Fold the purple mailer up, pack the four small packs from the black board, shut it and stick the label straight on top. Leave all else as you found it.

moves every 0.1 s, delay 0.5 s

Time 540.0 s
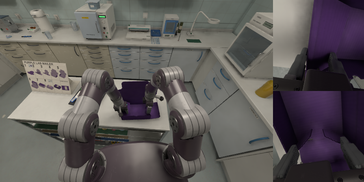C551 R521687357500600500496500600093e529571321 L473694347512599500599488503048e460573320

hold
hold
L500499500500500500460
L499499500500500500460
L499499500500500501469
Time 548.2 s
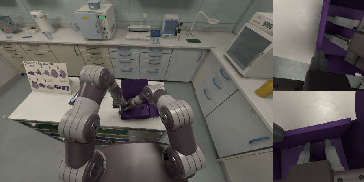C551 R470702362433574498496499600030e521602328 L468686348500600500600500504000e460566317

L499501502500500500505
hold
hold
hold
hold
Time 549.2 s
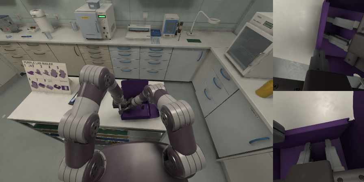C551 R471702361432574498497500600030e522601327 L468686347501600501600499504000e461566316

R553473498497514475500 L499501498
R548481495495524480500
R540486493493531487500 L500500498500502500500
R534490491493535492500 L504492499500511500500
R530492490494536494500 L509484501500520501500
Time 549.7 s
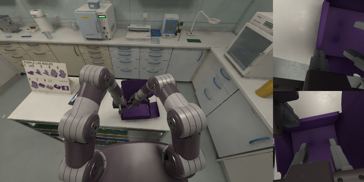C551 R488683360455589499497500600048e527574320 L468686347501600501600499504000e461566316

R529492490494536495500 L514485503500528501500
R529493490494536495500 L516492503500532501500
R529493490494536495500 L517497504500534500500
R530493490494536496500 L516499505500534500500
R534493490494536496500 L515501504500534500500
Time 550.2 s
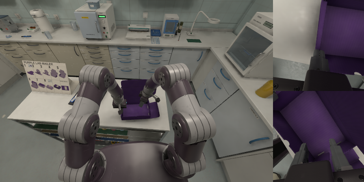C551 R511674357480598504548506588048e532561313 L470683347501600500600499493000e462564314

R541495490494535496500 L515504502500533500500
R550499493496526497500 L516508501500534500500
R557503497497515498500 L515512501500534501500
R561507500498507499500 L515518501500534500500
R557508501 L514524500500532500500
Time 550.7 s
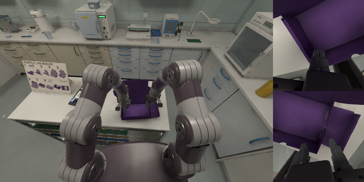C551 R527671353490599503592508538048e538556310 L478681350500600500577500436000e467565314

R535504500 L510532500501524500500
R513500499501500499500 L505537499501515499500
R501499498 L501525498501507499500
L499508499
L499500499
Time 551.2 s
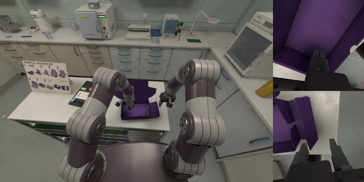C551 R552671351493600500600507505048e550557312 L485686351499600499530499404000e472570316

hold
hold
hold
R498499499
R498499500
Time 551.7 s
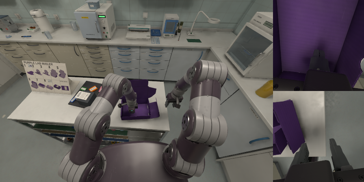C551 R561673351493600500600507505048e555558312 L489700351500600500504500400000e476581320

hold
R499499499
hold
hold
R499520500499499500500 L498504500500499500530
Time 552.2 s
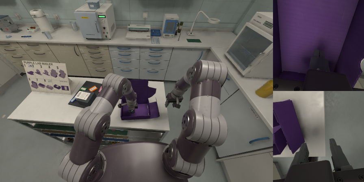C551 R561673351494600500600506505048e554558312 L489700351500600500504500400000e475581320

R498541501499499501500 L497508501
R496550501 L498510501
R493549499 L499509500
R491547498 L500507499
R490542497 L499506498
R488525497 L499506498
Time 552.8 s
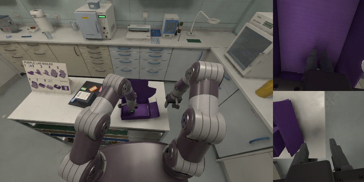C551 R560681352493600499600507506048e556565318 L488702352500600500505500400030e475582322

R486507499 L499508498
R488493499500500504500
R491484499500500510500
R492482500500500514500
R489483500499500516500
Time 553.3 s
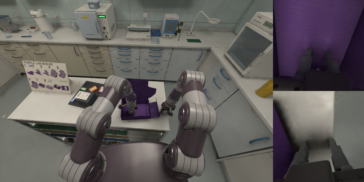C551 R557704351492600498600508505048e556580326 L488705352500600500505500400030e476585322

R483483499499500517500
R478483499499500518500
R475485498499500518500
R475487499499500517500
R476488499499500513500
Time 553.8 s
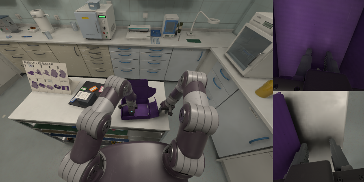C551 R550697352475597498597525505048e558579324 L488705352500600500505500400030e475585323

R478490499500500509500
R478492498500500503500
R477494498500500498500
R476497498500500494500
R476500498500500492500
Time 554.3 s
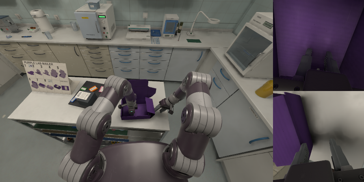C551 R538690351448585497585552504047e560579323 L488705352500600500505500400030e475585323

R476503498500500489500
R477507498500500487500
R488506499501500491500
hold
R501500500500500499500
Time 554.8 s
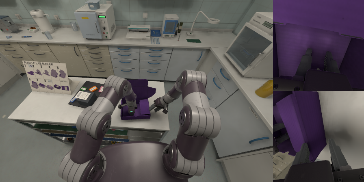C551 R527687351453588498588548505044e550574322 L487705352499600500505500400029e474585324

hold
hold
hold
R497500500500500499500
R495500500500501497500
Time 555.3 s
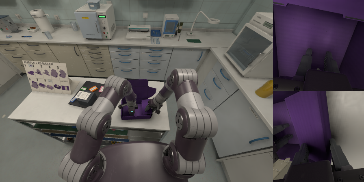C551 R522689350464593498593536506048e543573322 L488705352500600500505500400029e476585323

R495503499500500492500
R497506499501500487500
R498509499501500483500
R499512500501500482500
R501514501501500485500
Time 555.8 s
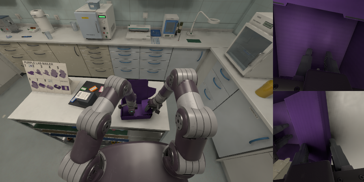C551 R521689350466594498594534505048e541572322 L488705352500600500505500400029e475585323

R504513501501500488500
R507511501501500493500
R507508500
R505504500
hold
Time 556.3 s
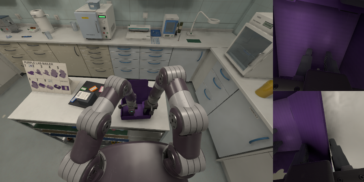C551 R522695350493600499600507505048e530573325 L489705352500600500505500400029e476585323

hold
hold
hold
hold
hold
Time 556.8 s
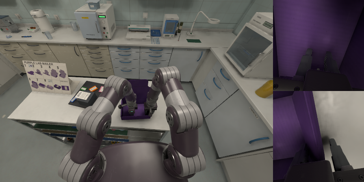C551 R524698350499600500600501506048e529575327 L488705352500600500505500400029e476585323

R501500500
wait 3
R501499500500500500460 L499494499
R501499500500500500460 L502483500500500498500
R501499499500500499463 L519481510501500488500
R501499498 L537488517501500477500
R501499498 L545494520501500470500
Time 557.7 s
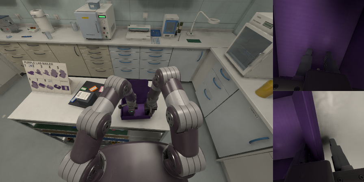C551 R524698350499600500600501506048e529575327 L488705352500600500505500400029e476585323

R501499499 L547495518502500466500
L546496513503500464500
R500500499500500500500 L542498507504500466500
L529504504503499477500
R500499499 L517508502
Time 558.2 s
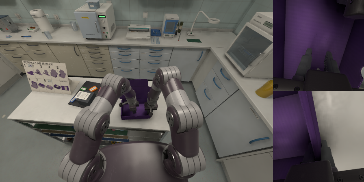C551 R525698350500600500600500505014e529575326 L499699356522598500505499400030e472584323

L511507500
L509504499
L507503500
L506504500
L504505500
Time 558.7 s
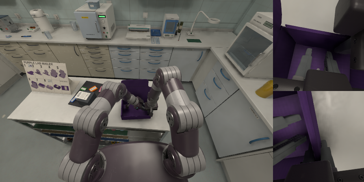C551 R525698350500600500600500505013e530575326 L519699361565576503505499400030e469596324

L504507499
hold
hold
hold
hold
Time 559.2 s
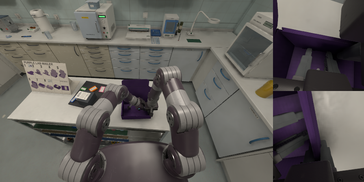C551 R526698350500600499600500505012e530575327 L522702362566575503505499400030e471600325

hold
R497498500500499500515
hold
R498498500
hold
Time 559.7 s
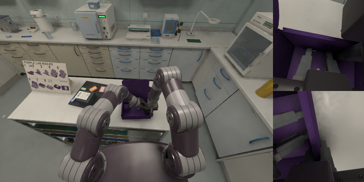C551 R526698350500600500600500505012e530575327 L522702362567574503505500400030e471601325

R502491500
R504475500
R504464499
R503463499
R501472500
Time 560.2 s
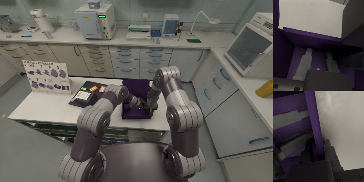C551 R525698350500600500600500505027e530575327 L523702362567574503505500400030e472601326

R501487500
R501497499
hold
hold
hold
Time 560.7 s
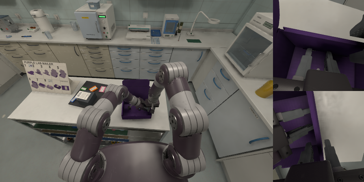C551 R526685350500600500600500505027e532565321 L523702363567574503505500400030e472601326

hold
hold
R502500499
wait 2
R501499500
R501499500500500500472
hold
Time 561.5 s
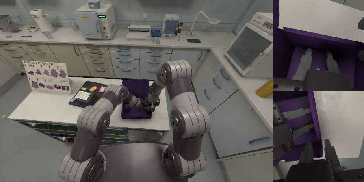C551 R526682350500600500600500506027e532562319 L523702362567574503505500400030e471601326

hold
hold
R500500499
R500504499
R500508500
R500510500
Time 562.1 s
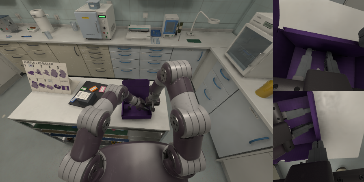C551 R527682350500600500600500506000e532562319 L523702362567574503505500400030e471601326

R500509499
R501508499
R501511499
R501511499
R501510499
hold
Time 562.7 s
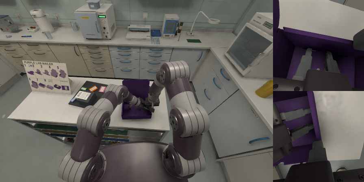C551 R526685350500600499600500505000e532565321 L523702362567574503505500400030e471601326

hold
R501510499 L501506499
R501511499 L500505499
hold
hold
R502512499
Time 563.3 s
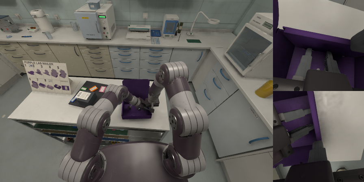C551 R526686351500600499600500506000e532566322 L523702363567574504505500400030e472601326

L500505499
hold
L500504499
L499503499
L499502499
L498501499
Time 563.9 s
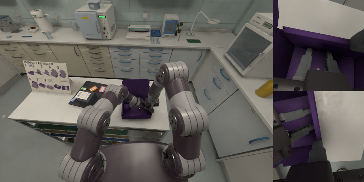C551 R526686351500600500600500506000e532566322 L523702363567574504506500400030e471601327

L497500499
L496499500
L496498501
L494496501
L492496500
L495498500
hold
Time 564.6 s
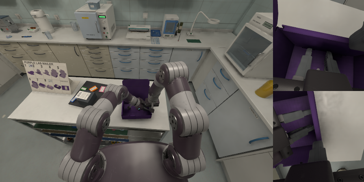C551 R526686351500600500600500506000e532565322 L522702362567574504506500400030e471601326

hold
hold
hold
L501500501
L502501502
